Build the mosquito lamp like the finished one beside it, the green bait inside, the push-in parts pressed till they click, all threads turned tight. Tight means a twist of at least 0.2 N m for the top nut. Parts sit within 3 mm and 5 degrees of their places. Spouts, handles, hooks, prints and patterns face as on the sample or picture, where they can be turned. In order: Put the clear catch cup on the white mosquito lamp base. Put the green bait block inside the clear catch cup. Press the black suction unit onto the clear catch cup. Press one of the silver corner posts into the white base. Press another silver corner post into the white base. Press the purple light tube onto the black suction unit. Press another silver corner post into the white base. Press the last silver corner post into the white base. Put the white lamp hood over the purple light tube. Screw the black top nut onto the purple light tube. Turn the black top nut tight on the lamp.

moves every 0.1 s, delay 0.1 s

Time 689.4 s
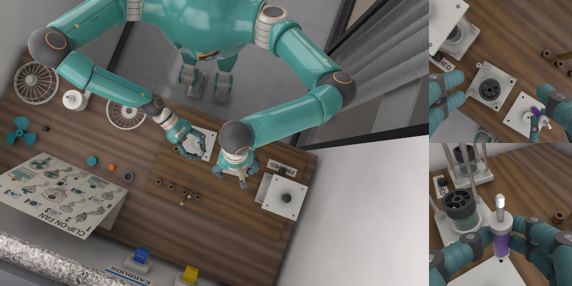C586 R491732256562550439430501429010t500486644i512512646m488514647e404656316 L516694243507595469403500477071t500545646i512456647m488457646e575661293

R549488493500496500500
R547491493500497500500
R543495493500497499500
R532497495
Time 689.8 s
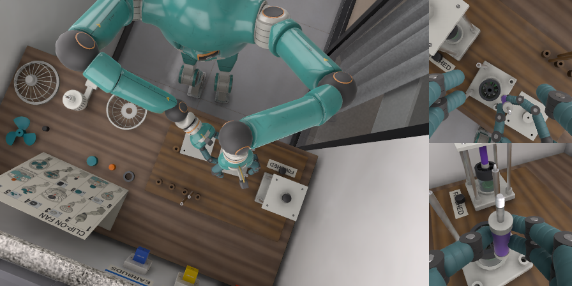C586 R512728253565550443433501425010t500486644i512512646m488514647e421654313 L516694243507595469403500477071t500545646i512456647m488457646e575661293

R520499497500499500500
R510499498
R505500499
hold
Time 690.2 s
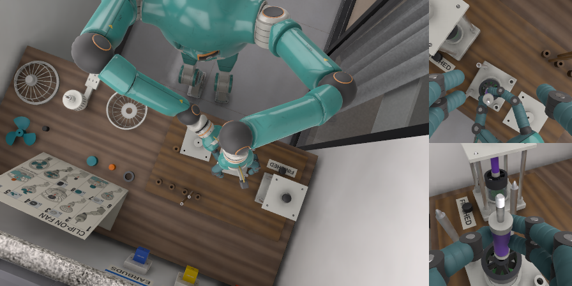C586 R518728252565550443434501425010t500486644i512512646m488514647e427654313 L516694243507595468403500477071t500545646i512456647m488457646e575661293

hold
hold
R500502500500500501500
R501503500501500503500
R502503500501500504500
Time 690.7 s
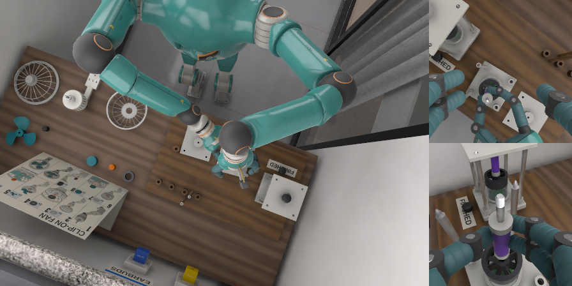C586 R518728252565551443434501425010t500486644i512512646m488514647e428654313 L516694243507595469403500477071t500545646i512456647m488457646e575661293

R501503500501500504500
R500506500
R500508500
R500506500
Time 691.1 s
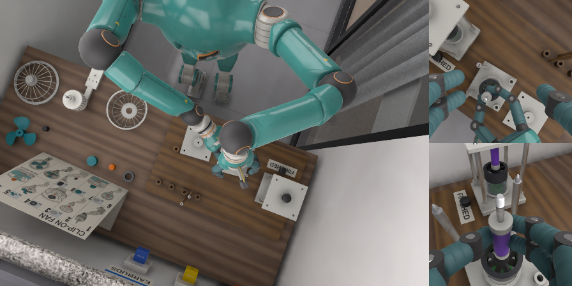C586 R518731252563554444434499425010t500486644i512512646m488514647e432653314 L516694243507595468403500477071t500545646i512456647m488457646e575661293

Rt500530482m500472484
hold
hold
R500502500
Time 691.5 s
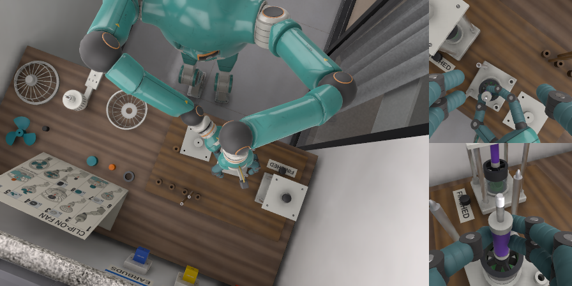C586 R518731252563554444434499425010t500486644i512512646m488513646e432653313 L516694243507595468403500477071t500545646i512456647m488457646e575661293

R500505500
R500507501
R500507501
R500509501
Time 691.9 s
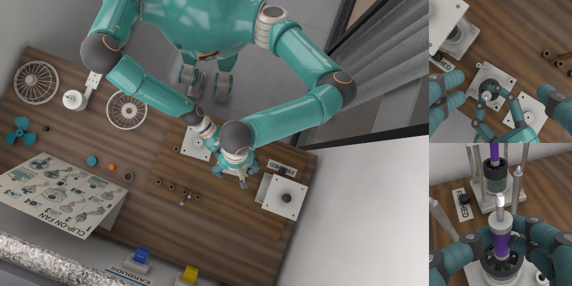C586 R518733252563554444434498425009t500486644i512512646m488513646e432654312 L516694243507595468403500477071t500545646i512456647m488457646e575661293

R500511501
R500511501
R500513501
hold
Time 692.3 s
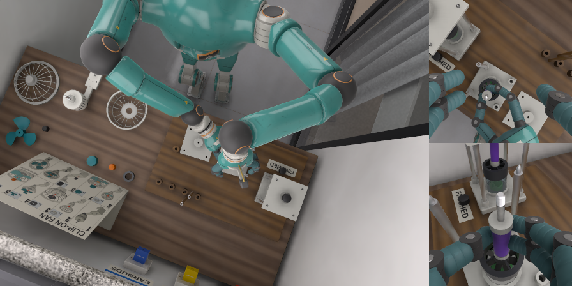C586 R518733252563553443434498425009t500486644i512512646m488514646e431655312 L516694243507595468403500477071t500545646i512456647m488457646e575661293

Rt500531482m500473487
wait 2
R500507501t500517493i500487495m500486495
R499503501t500499500i500499500m500499500
R500502500t500498500i500501500m500501500
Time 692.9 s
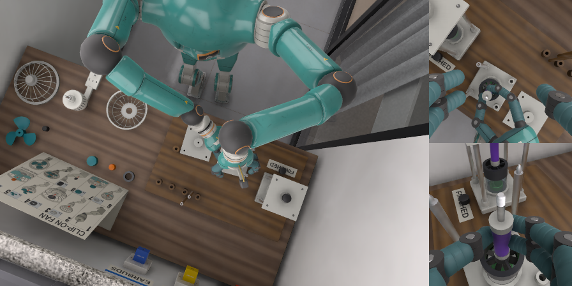C586 R518733252563554444434499425011t500485644i512513646m488515646e432654312 L516694243507595469403500477071t500545646i512456647m488457646e575661293

R499501501t500498500i500502500m500502500
R493496505t500497499i500503499m500503499
R486491509499502499500t500492500i500510500m500508500
R476491508496507498500t500490501i500512500m500509500
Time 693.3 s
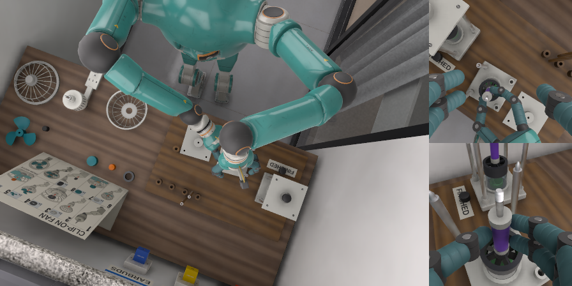C586 R515731254562554443433499426019t500481644i512517646m488518646e429652314 L516694243507595469403500477071t500545646i512456647m488457646e575661293

R468496504494512497500i500509500
R467501498492515496500i500504500e479507497
R469505494491516496500m500502500e482515491
R471507491491517497500e491517489
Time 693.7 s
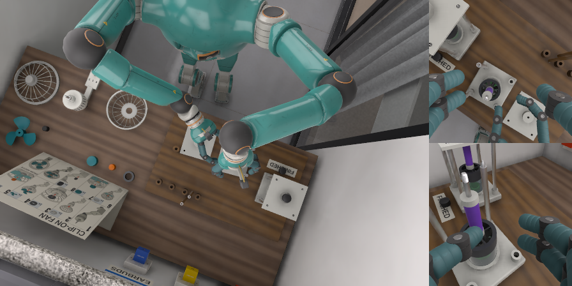C586 R501731253551544426419495441035t500473645i512526646m488525646e421654313 L516694243507595469403500477071t500545646i512456647m488457646e575662293

R475506489491517496500e494520487
R478507486491516496500e496526484
R479507482491516496500e501525485
R480507480491517496500
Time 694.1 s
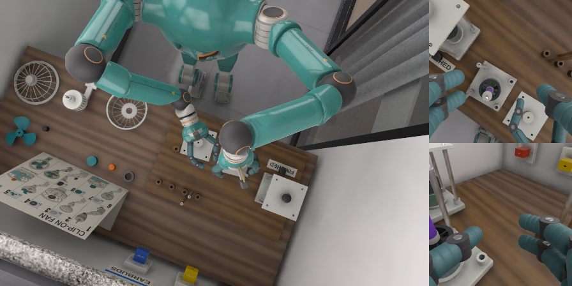C586 R491734247533531411407494463035t500473645i512526646m488526646e420663307 L516694243507595468403500477071t500545646i512456647m488457646e575661293

R482508479491517496500
R484507477491517496500
R485507476491517496500
R486506475491516496500
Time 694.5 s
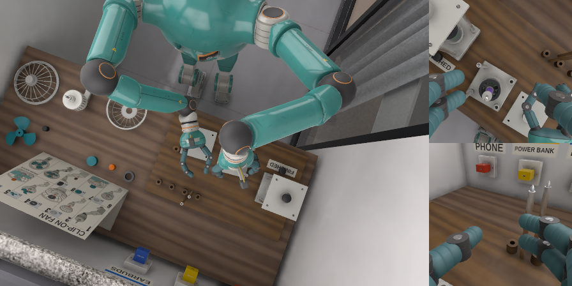C586 R483737237511517402401496488035t500473645i512526646m488526646e426673302 L516694243507595468403500477071t500545646i512456647m488457646e575662293

R488506477492514497500
R491505483494511498500
R495503489496507498500
R497501494498504499500
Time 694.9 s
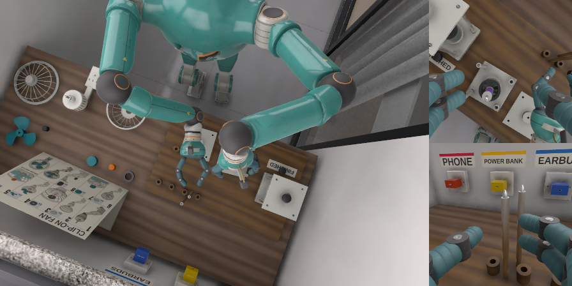C586 R478738230496509400400499504035t500473645i512526646m488526646e430680300 L516694243507595468403500477071t500545646i512456647m488457646e575662293

R499501497499502500500
hold
hold
hold
R499500491t500504500i500496500m500495500
